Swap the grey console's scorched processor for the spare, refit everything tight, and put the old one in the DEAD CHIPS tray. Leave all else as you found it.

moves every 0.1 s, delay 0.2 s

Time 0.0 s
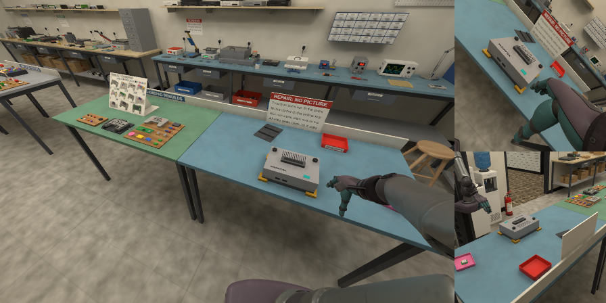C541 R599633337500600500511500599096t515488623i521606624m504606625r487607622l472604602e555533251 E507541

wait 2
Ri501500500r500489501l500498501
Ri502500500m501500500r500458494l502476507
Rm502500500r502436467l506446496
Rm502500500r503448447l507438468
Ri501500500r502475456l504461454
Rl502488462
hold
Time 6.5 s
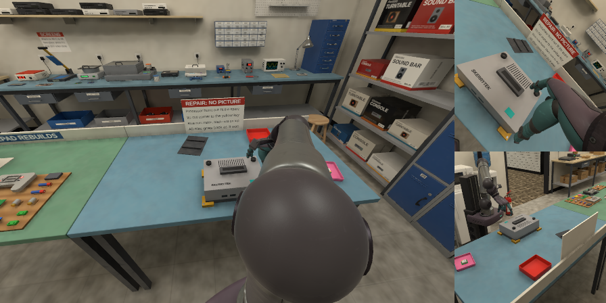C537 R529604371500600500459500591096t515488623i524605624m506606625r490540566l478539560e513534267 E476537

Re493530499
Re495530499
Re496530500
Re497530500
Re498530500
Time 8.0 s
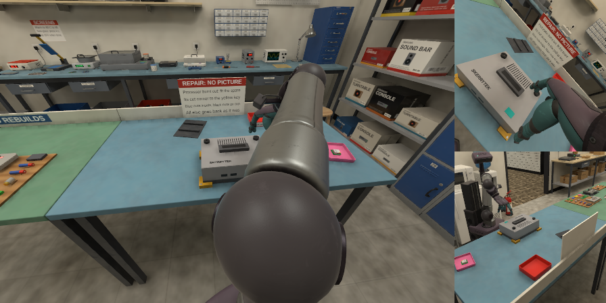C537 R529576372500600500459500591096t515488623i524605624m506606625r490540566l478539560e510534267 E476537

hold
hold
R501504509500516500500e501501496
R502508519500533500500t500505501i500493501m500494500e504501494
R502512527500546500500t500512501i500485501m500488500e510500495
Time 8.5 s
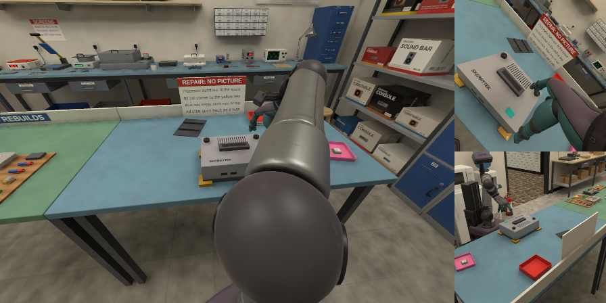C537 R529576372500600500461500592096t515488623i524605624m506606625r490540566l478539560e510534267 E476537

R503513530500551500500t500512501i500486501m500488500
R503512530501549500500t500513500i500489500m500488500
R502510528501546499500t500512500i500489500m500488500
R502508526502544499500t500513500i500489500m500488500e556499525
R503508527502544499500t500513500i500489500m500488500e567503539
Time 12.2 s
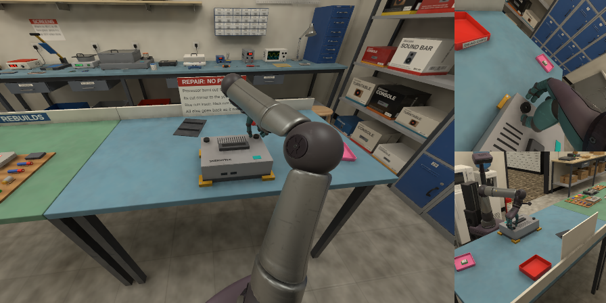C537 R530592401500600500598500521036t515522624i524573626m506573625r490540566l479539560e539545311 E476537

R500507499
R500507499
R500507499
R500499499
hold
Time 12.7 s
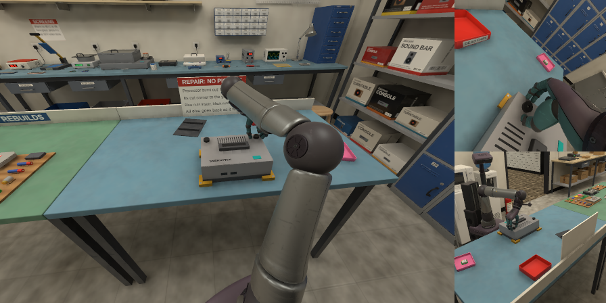C537 R530594402500600500598500522036t515522624i524573626m506572625r490540566l479539560e539545311 E476537

Rt500499500
Rm501500500
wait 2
R501499498
Rt500505500i500494500m499495500
R501498499
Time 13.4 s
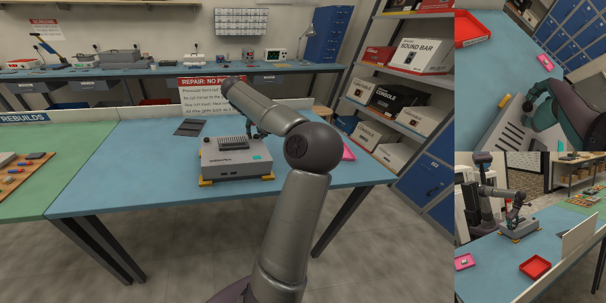C537 R530594401500600500598500521036t515521624i524573626m507573625r490540566l479539560e539545311 E476537

Ri500499500m500495500
Rt500504500m500495500
Rt500504500m500495500
Rt500504500m500495500
Rt500504500m500495500
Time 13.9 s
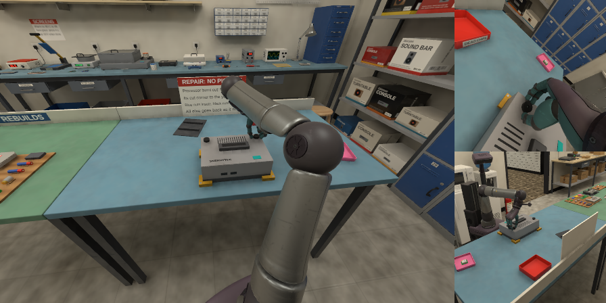C537 R530594401500600500598500521024t515528624i524571626m506564625r490540566l479539560e539545311 E476537

Rt500499500m500495500
Rt500504499i500497499m500498499
Rt501512497i499493499m500496498r500500498l500500498
Rt502519494i499491498m500493496r500500497
Rt502519494i499492498m499492496l501500497
Rt502518494m499490496r500500497
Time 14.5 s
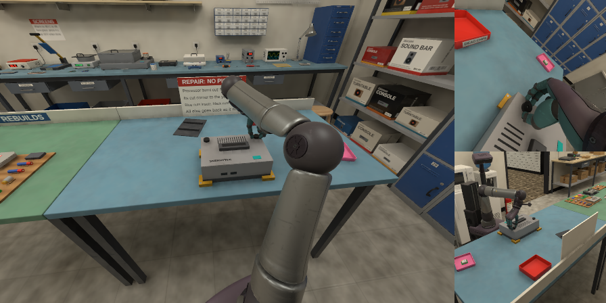C537 R530594401500600500598500522019t515530624i523566625m506562625r490540565l479539559e539545311 E476537

Rt502518494i499494499m499490496r500500497l501501497
R501499499
Rr500500497l500500498
Ri500495498l500500498
Rt502515495i500496498m500492496r500501497l500500498
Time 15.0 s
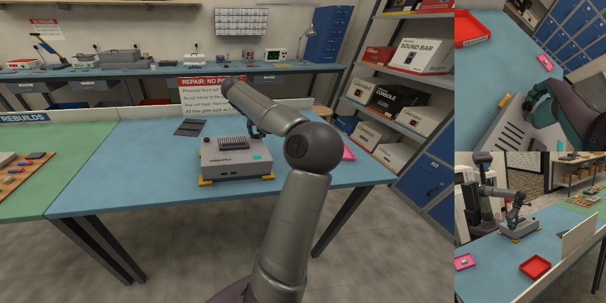C537 R530594401500600500598500522017t515531624i523564625m506562625r490540560l479540554e539545311 E476537

Rt501512496i500498499m500494497l500501498
Rt502514496i500497499m500493497r500501498l500501498
Rt501512496i500498499m500494497r500501498
R501499499500495500500t501513496i500497499m500493497l500501499
R501499499500476500500t501516495i499496499m500492497r500501499
R501499499500454500500t502518494i499495499m500491496r499502499e515484457
R501499499500436500500t501515495i499496499m500492497
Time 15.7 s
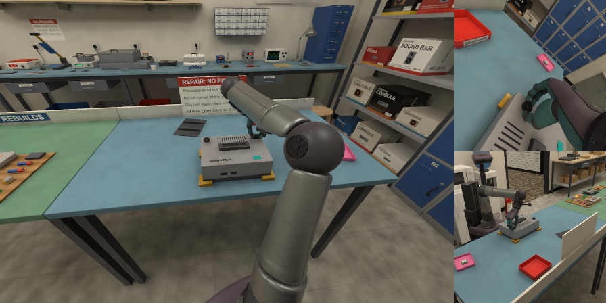C537 R530594401500600500596501527017t515531624i523565624m506562625r490542556l478541551e539545309 E476537

R501499499501427500500t501517494i499495498m500492496e525486443
R500500500501424500500t500518494i499494498m499491496
R499500500501423500500t500519494i500493498m499490496e550508469
R499499500501423500500
R499499499502423501500e584545508
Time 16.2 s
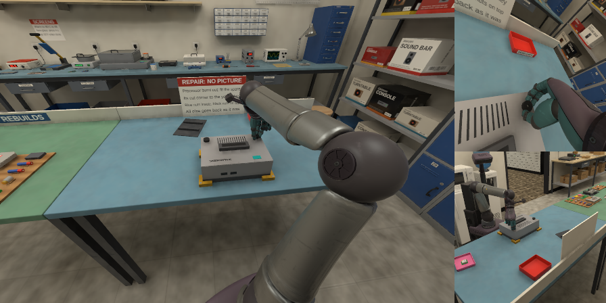C537 R530594401500600498537502593016t517532624i523565624m505561624r490543556l478542551e550540291 E476537

R499498499502423502500
R499498499502426502500
R499499499501445502500
R499499499501467501500
hold
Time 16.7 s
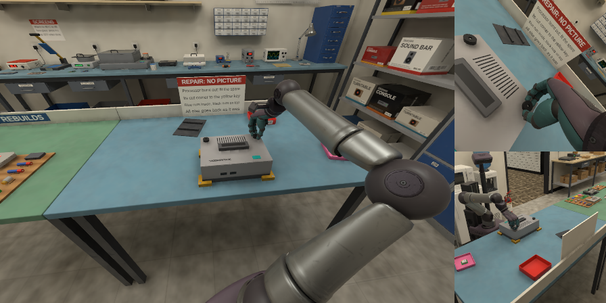C537 R530594401501600499444501583016t516532624i524565624m505561625r490543556l478542551e577559299 E476537

hold
Rt499518494i499492498
hold
hold
R498500507t500509497i499496499m500495498
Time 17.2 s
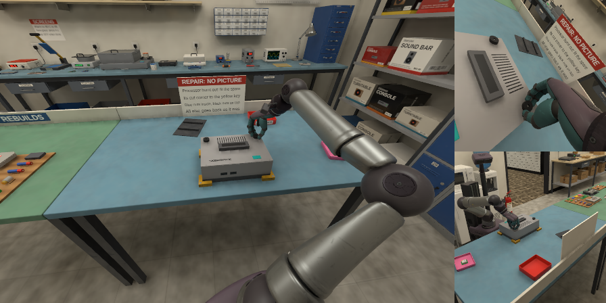C537 R530594402500600500434500575016t515532624i524565624m505561625r490543556l478542551e579563302 E476537

R498500515t501500500i500501500m500499500
R497500520t501498500i500503500m500502500
R496500521e494507522
R491500517i500499500m500504500
R486500512i500497500
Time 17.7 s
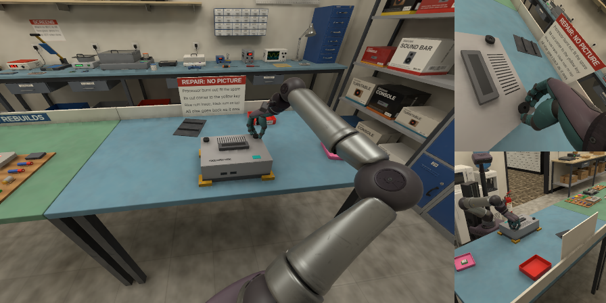C537 R530594406500600500434501575027t515523625i523567624m505562625r490543556l478542551e578564307 E476537

R483500505t502508499m500501500
R481500498t504509498
R482499491t506509498
R484499486t508507499
R491500482t508501500
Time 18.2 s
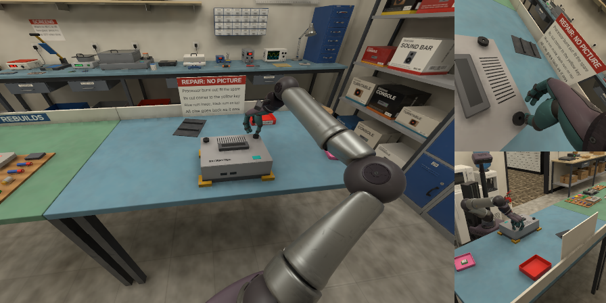C537 R524594408500600500433500575014t512535622i523564624m505564625r490543556l478542551e576564310 E476537

R499500482t506497501
R507500485t501496501
R511499489t499494502
R515499494t497494502
R517499500t495493502
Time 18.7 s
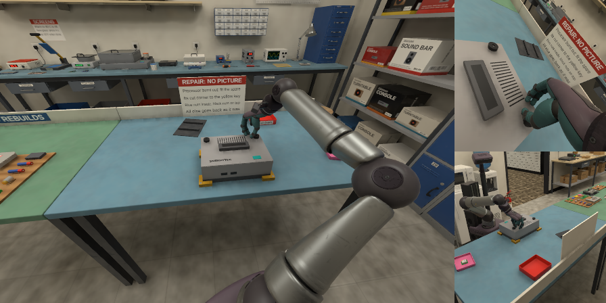C537 R525594403500600500434500575015t521534623i523564624m505564625r490543556l478542551e578562305 E476537

R517500506t494493501
R515500512t492494501
R511501517t488495501
R505501519t487500500
R496501517t487508498
